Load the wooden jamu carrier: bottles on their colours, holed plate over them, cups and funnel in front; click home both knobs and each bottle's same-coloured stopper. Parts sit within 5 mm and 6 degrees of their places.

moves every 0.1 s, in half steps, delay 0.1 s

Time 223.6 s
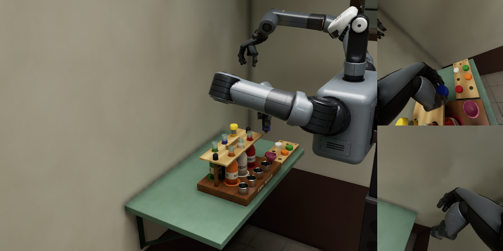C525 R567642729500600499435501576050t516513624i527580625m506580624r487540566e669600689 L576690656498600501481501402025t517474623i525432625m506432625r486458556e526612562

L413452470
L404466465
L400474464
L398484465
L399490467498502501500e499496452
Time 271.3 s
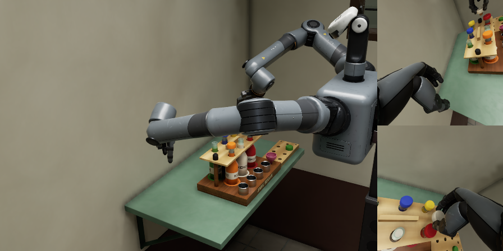C525 R553678647500600500457500590025t517526623i525567625m506568624r486543556e624599682 L476675573500600500516500401045t517484624i526422625m506423624r487460566e540608491

R472518429
R482522453
R489522474
R496514491
hold
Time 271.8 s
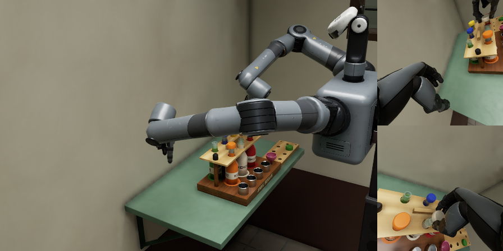C525 R547682630500600500457500590025t517526623i525567625m506568624r486543556e609602672 L476675572500600500516500401045t517484624i526422625m506423624r487460566e540608491

R501502502
R501502502
hold
hold
R502502499
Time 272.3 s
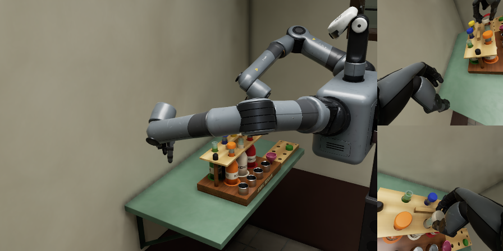C525 R547684630500600500457501590025t517526623i525567625m506568624r486543556e609602672 L476675573500600500516500401045t517484624i526422625m506423624r487460566e540608491

R502506499503500501500
R501508497
R501508497502500499500
R500510500502500499500
R500510500
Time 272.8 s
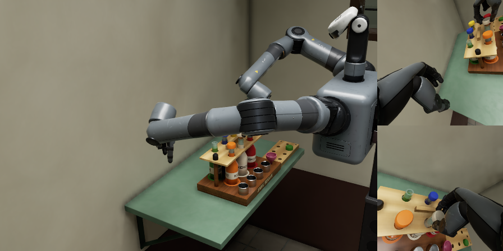C525 R547685630500600501457499590025t517526623i525567625m506568624r486543556e608603671 L476675573500600500516500401045t517484624i526422625m506423624r487460566e540608491

R500510500
R500508500
hold
hold
hold
R500506500
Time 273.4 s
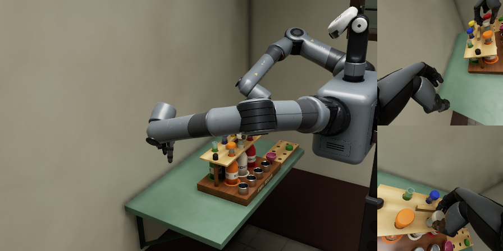C525 R547687630500600501457499590025t517526623i525567625m506568624r486543556e607604671 L476675573500600500516500401045t517484624i526422625m506423624r487460566e540608491

R502514499
R502518499
R500518500
R500518500
R503526501t508543479i498474490m500477489
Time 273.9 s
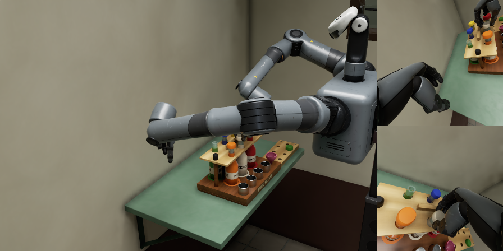C525 R547690630500600502457498590025t516526623i525567625m506568624r486543556e606605671 L476675572500600500516500401045t517484624i526422625m506423624r487460566e540608491

R501530502 L498502501500498500500
R500534500t506545477
R502536499t506547475i498473489m500476489 L494502502500500500500
R502536499t507548474i498473489
Rt508549473i498472488m500475489
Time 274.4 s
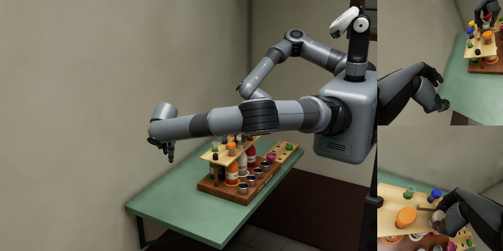C525 R547691630499600502458497591025t516526623i525567624m506567623r486543556e606606670 L477675572500600500517500401045t517484624i526422625m506423624r487460566e540608491

Ri498471488
R503526501t508550472
R504518500
R502512499
R502506499
Rt508549474i498472489
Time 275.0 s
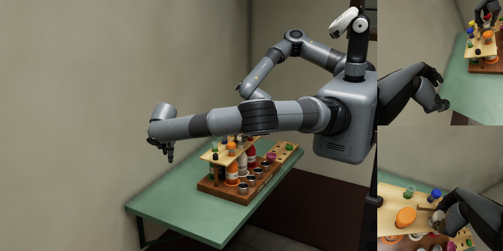C525 R547691630499600502458498591025t515526623i525566624m506567623r486543556e606606671 L476675572500600500517500401045t517484624i526422625m506423624r487460566e540608491

hold
Rt508547475i498473489m500476489
R502506499t508546477i498474490m500477490
Rt505536485i498480493m500482493
R502504499t501513497i499493498m500494498
R502502499t500499500i500501500m500501500
R502500499
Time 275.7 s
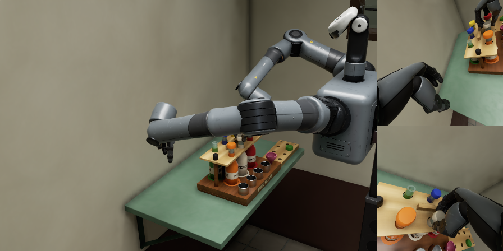C525 R547690630500600502457498590027t515524623i525567625m506568624r486543556e606605671 L476675572500600500517500401045t517484624i526422625m506423624r487460566e540608491

R501498497
R502496499t501504500m500501501r500497510
R502492499t502506500i500498500m500500501r500498509
R500492500m500499500r500499506
R500492500t501505499
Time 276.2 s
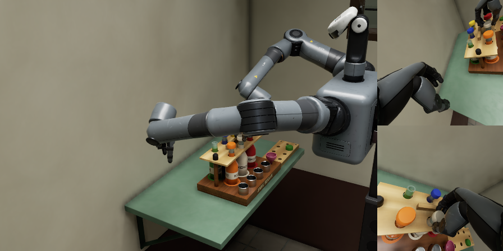C525 R547689630500600501457499590029t516524624i526569625m506571625r487540564e607605671 L476675573500600500517500401045t517484624i526422625m506423624r487460566e540608491

Ri500497499r500500499
hold
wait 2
R500486500t500502500i500499500m500499500
R503476501t500500501i500500501m500500501
R507472510t500499500i500501500m500501500
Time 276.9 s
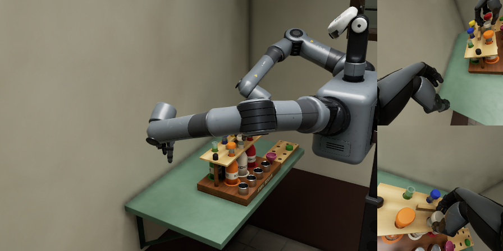C525 R547688630500600501457499590029t517524624i526569625m506570625r487541564e607604671 L476675573500600500517500401045t517484624i526422625m506423624r487460566e540608491

R513474525t500494500i501506500m500505500r500500501
R518482553t500490499i501510499m500509499r500500502
R524490577m500507500
R528498597t500495500r500500502
R531502604i500501500m500501500
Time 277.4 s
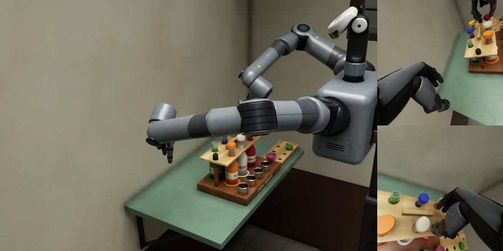C525 R550682640500600501457499590044t517517623i526577625m506578625r487540565e617601678 L476675572500600500517500401045t517484624i526422625m506423624r487460566e540608491

R532504606e583496541
R532506606502498499500
R534508605502488499500
R536512604500476500500
R541516600500468500500
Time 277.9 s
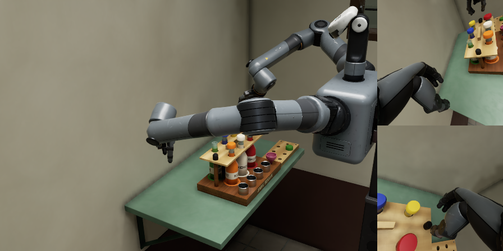C525 R559684668500600502454499589047t517515624i526578625m506578625r487540566e640601689 L476675572500600500517500401045t517484624i526422625m506423624r487460566e540608491

R549518594499464498500
R555524583499464498500
R558528569500466500500
R560534548500466500500
R565538529500468500500
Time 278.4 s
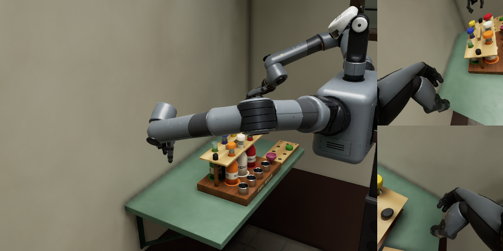C525 R572689692500600501428500570047t517515624i526578625m506578625r487540566e670606692 L476675573500600500517500401045t517484624i526422625m506423624r487460566e540608491

R573546508500468500500
R579556490499466498500
R580564479499464498500
R580570474500468500500
R577574471500478500500
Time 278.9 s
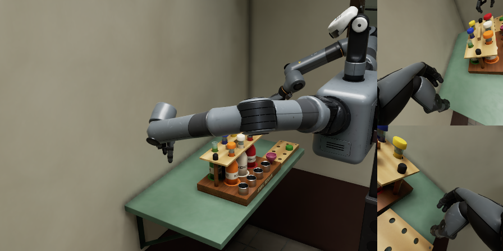C525 R591703693500600501410500544047t517515624i526578625m506578625r487540566e690610686 L476675573500600500517500401045t517484624i526422625m506423624r487460566e540608491

R570576470497488499500
R560570472
R548562475
R533548481500500500500
R519534488
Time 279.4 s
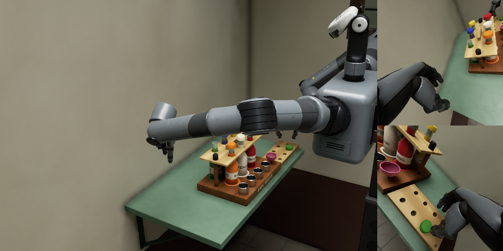C525 R609721686500600500406500534047t517515624i526578625m506578625r487540566e696613683 L476675573500600500517500401045t517484624i526422625m506423624r487460566e540608491

R508518494
R502508499
hold
R500502500
hold
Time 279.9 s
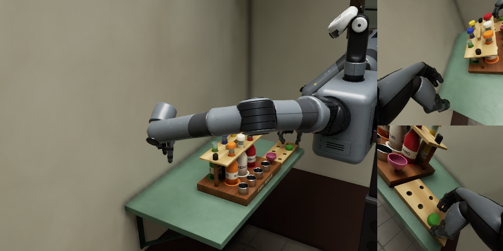C525 R611726684500600500406500534047t517515624i526578625m506578625r487540566e694614684 L476675573500600500517500401045t517484624i526422625m506423624r487460566e540608491

hold
hold
R498506501t500501500i500499500m500499500
R498514501
R498524501
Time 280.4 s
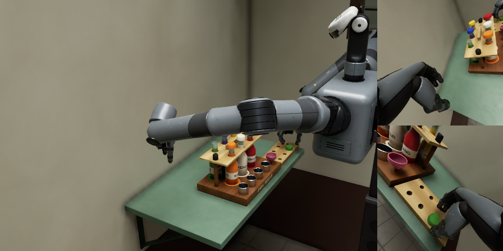C525 R611727684500600500406500534046t517515624i526578625m506578625r487540566e694614685 L476675572500600500517500401045t517484624i526422625m506423624r487460566e540608491

R500528500
R500524500
R500516500
hold
hold
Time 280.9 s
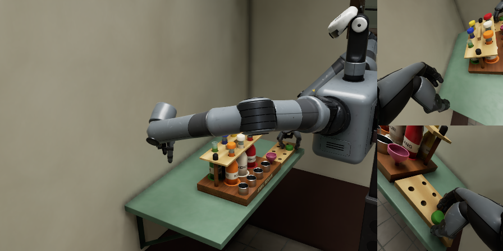C525 R611733684500600500406500534045t517516624i526578625m506578625r487540566e689616688 L476675573500600500517500401045t517484624i526422625m506423624r487460566e540608491

R500500500
hold
Rt500503500i500497500m500497500
Rt500508500i499492500m500491500
Rt500512500i499488500m500488500
Rt500511500i499488500m500488500
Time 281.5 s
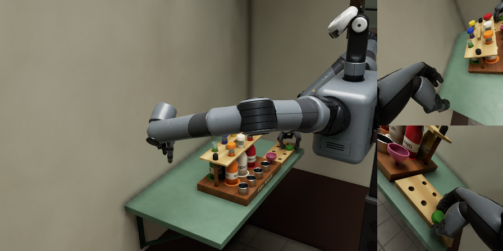C525 R611733684500600500406500534035t517520624i526573625m506572625r487540566e689617688 L476675573500600500517500401045t517484624i526422625m506423624r487460566e540608491

Rt500507500i500495500m500494500
Rt502519494i499492497m500492496r500500499
Rt505539483i499483493m500483491r500500497
Rt508552471i498474489m500475486
Rt507549472r500500497
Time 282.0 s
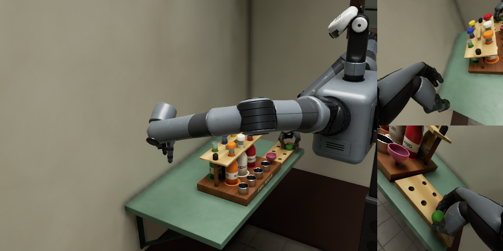C525 R611733684500600500406500534026t516526623i525568624m506568625r487541565e689617688 L476675573500600500517500401045t517484624i526422625m506423624r487460566e540608491

R500494500t508549472i498471489m500473486r500500497
R499486498m500472486
R501476497r500500497
R502472499498500501500
R500476500t508547475i498473489m500474487r500501497
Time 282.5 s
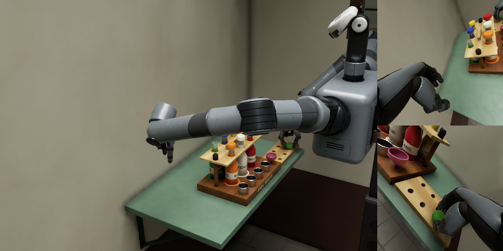C525 R611729684500600500406500534025t515527623i525568625m506568625r487541560e691615687 L476675573500600500517500401045t517484624i526422625m506423624r487460566e540608491

R500484500t508545477i498474490m500475488
R500492500t508544478i498475490r500501498
Rt508543479i498475491m500476489r500501498
Ri498476491
Rt507542480r500501499
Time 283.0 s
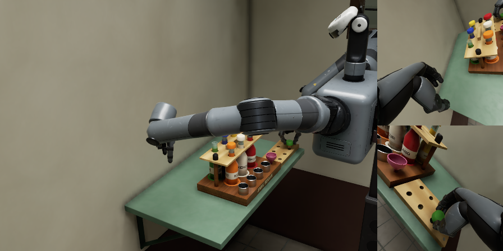C525 R611727684500600499406500534025t516526623i525568625m506568625r487542557e694614685 L476675573500600500517500401045t517484624i526422625m506423624r487460566e540608491

R500498500m500477489
R496492506
R490480513
R479460522
R468442531
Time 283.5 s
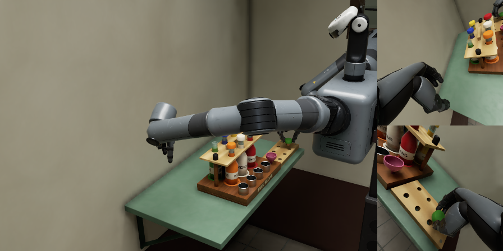C525 R609723686500600499406500534025t516526623i525568625m506568625r486543556e695613684 L476675573500600500517500401045t517484624i526422625m506423624r487460566e540608491

R457426538
R448416537
R441416530
R437420520
R433428507
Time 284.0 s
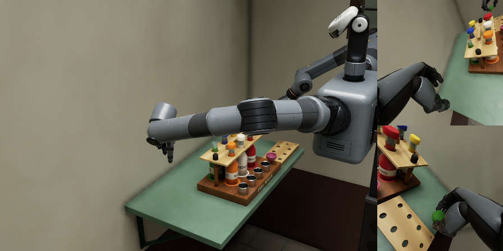C525 R596703695500600499406500534025t516526623i525568625m506568625r486543556e696611682 L476675573500600500517500401045t517484624i526422625m506423624r487460566e540608491

R429434496
R426442484
R425448471e442484523
R421454458501500502500e431478521
R417460448
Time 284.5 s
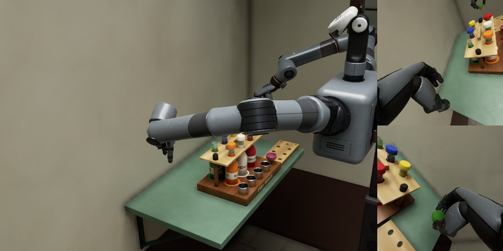C525 R577687691500600499406500534025t516526623i525568625m506568625r486543556e685609688 L476675573500600500517500401045t517484624i526422625m506423624r487460566e540608491

R416470436501500502500
R417476429
R421480423501500502500
R423484417501500502500e402480499
R426484414e400478490
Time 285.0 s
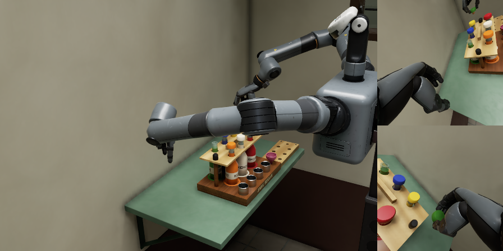C525 R555680673499600500406499534025t516526623i525568625m506568625r486543556e661604692 L476675573500600500517500401045t517484624i526422625m506423624r487460566e540608491

R430482412501500502500e403482483
R434480411e407484477
R434480411501500502500e409486469
R435482410e407488461
R435484408
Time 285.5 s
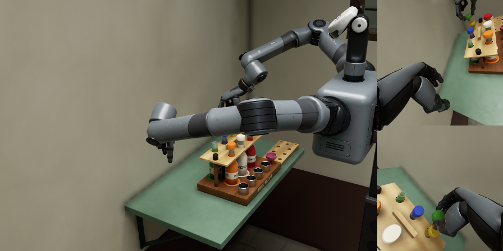C525 R534675647498600500406498534025t516526623i525568625m506568625r486543556e630599684 L476675573500600500517500401045t517484624i526422625m506423624r487460566e540608491

R437492409
R441504412
R454522428
R470536445
R487540469
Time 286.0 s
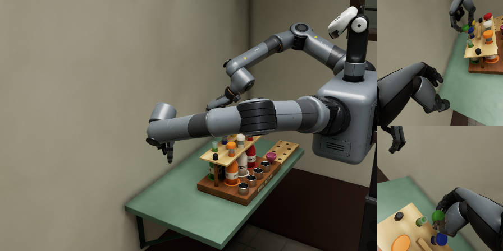C525 R521677627499600500406499534025t516526623i525568625m506568625r486543556e612600674 L476675572500600500517500401045t517484624i526422625m506423624r487460566e540608491

R497536488
R500522500
hold
R500502500t508541480
R502502499
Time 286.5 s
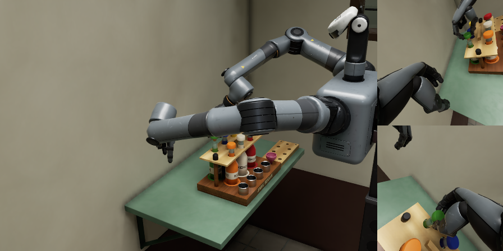C525 R520683625498600500406498534025t516526623i525568625m506568625r486543556e608603671 L476675573500600500517500401045t517484624i526422625m506423624r487460566e540608491

hold
Rt507543480i498475491m500477489
hold
Rt506544479m500477489
R500500500
R500504500
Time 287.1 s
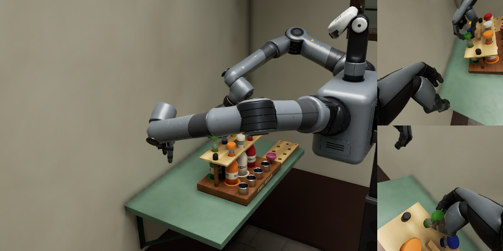C525 R520684625498600500406498534025t518526623i525568625m506567625r486543556e608603671 L476675573500600500517500401045t517484624i526422625m506423624r487460566e540608491

R499508503498500501500t506543480
R500510504
R502510504
R501510502
R500510500
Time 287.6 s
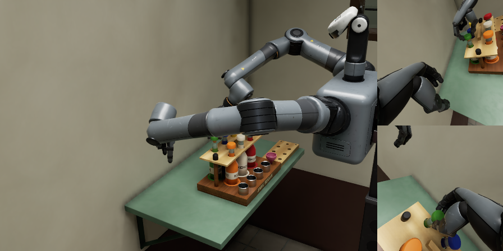C525 R520686625498600500406498534025t517526623i525568625m506567625r486543556e607605672 L476675573500600500517500401045t517484624i526422625m506423624r487460566e540608491

hold
hold
hold
R502508499
R502514499
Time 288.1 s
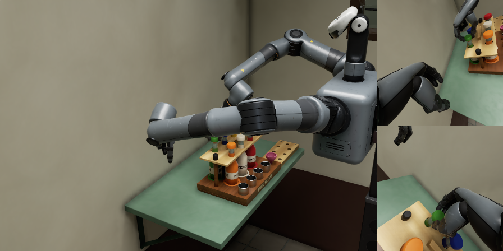C525 R520687625498600499406498534025t517526623i525568625m506567625r486543556e607605671 L476675573500600500517500401045t517484624i526422625m506423624r487460566e540608491

R500518500
R500518500t505542480i498476491
R500518500
R501524502
R501528502t507544478i498474490m500476488
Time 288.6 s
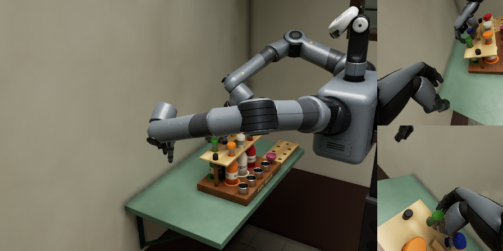C525 R520690625497600499406497534025t516526623i525568625m506567624r486543556e606607671 L477675572500600500517500401045t517484624i526422625m506423624r487460566e540608491

R501534502t507546476
R501536502t507547475m500475488
R501536502t508549474i498474490
Rt508550472i498473489m500474488
hold
R503526501
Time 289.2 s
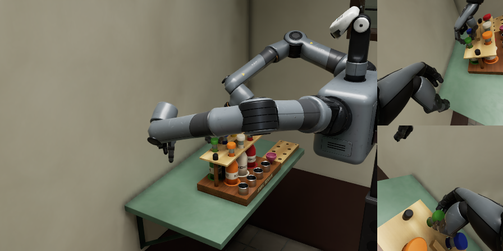C525 R520690625496600499406496534025t516526623i525567624m506567624r486543556e606607671 L477675572500600500517500401045t517484624i526422625m506423624r487460566e540608491

R503518503
R501512502
R503506501
R503506501t508549474i498474490m500475488
Rt508548474
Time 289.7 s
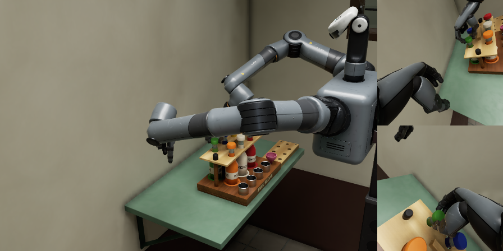C525 R520690625497600500406498534025t516526623i525567624m506567624r486543556e606607671 L476675572500600500517500401045t517484624i526422625m506423624r487460566e540608491

Rt508547476i498475491m500476489
hold
Rt505536485i498481494m500482492
R503504501t501513497i499493498m500493498
R503502501t500499500i500501500m500500501
R501500502m500501500
R500500500
R500496500t501505500m500498499r500497510
R502492499t501506500r500498509
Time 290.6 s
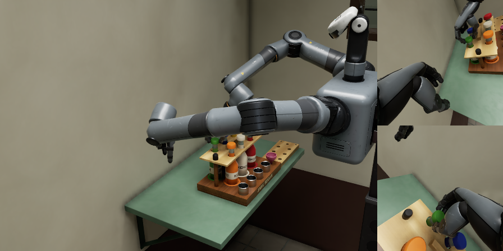C525 R520690625498600500406498534030t516523623i526569625m506569625r486543556e606607671 L476675573500600500517500401045t517484624i526422625m506423624r487460566e540608491

R502490499r500499506
R500492500
R500494500i500498499r500500499
hold
hold
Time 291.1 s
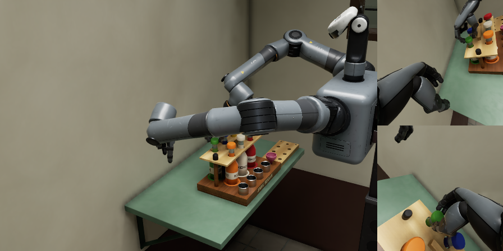C525 R520689625498600499406498534029t516524624i526570625m506569625r487541564e607606671 L476675573500600500517500401045t517484624i526422625m506423624r487460566e540608491

hold
R502486499t500502500i500499500m500498500e503486497
R503472503t500499500i500500501m500499500
R512458519500502500500i500502500m500502500
R524450540t500493500i501506500m500507500r500500501
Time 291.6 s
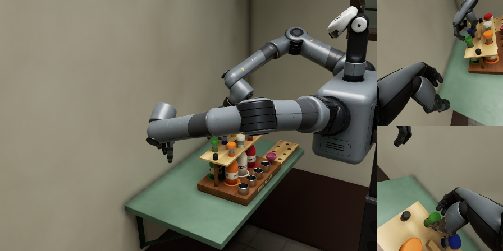C525 R520685626498600500406498534027t516525624i526570625m506568625r487540564e608604671 L476675572500600500517500401045t517484624i526422625m506423624r487460566e540608491

R539454566500504500500t500489500i501512500m500511500r500500502
R554468586500506500500i501509500m500510500
R560482594499508498500i500505500m500506500r500500502
R561490596499508498500
R561496596501508497500
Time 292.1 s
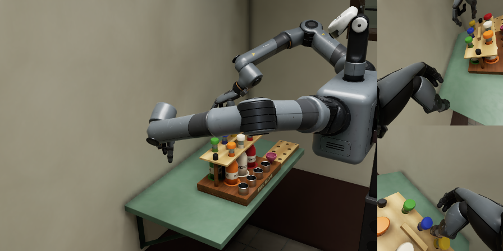C525 R533676646497600499408498539050t516514624i527580625m506580625r487540566e625599682 L476675573500600500517500401045t517484624i526422625m506423624r487460566e540608491

R561500596501508497500
R561500596501508497500e588502523
R561500596499508498500e588504517
R561500598499508498500e588508512
R561500598499508498500
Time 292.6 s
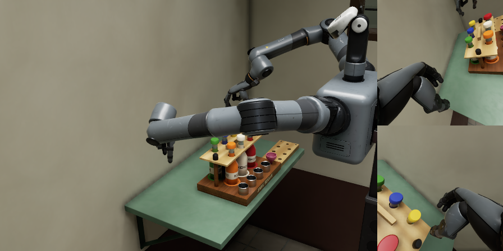C525 R549675672498600499411499546050t516513624i527580625m506580625r487540566e649600690 L476675573500600500517500401045t517484624i526422625m506423624r487460566e540608491

R561502596501510497500
R561504596501510497500
R561502596501508497500
R561502596499508498500
R560502594500506500500
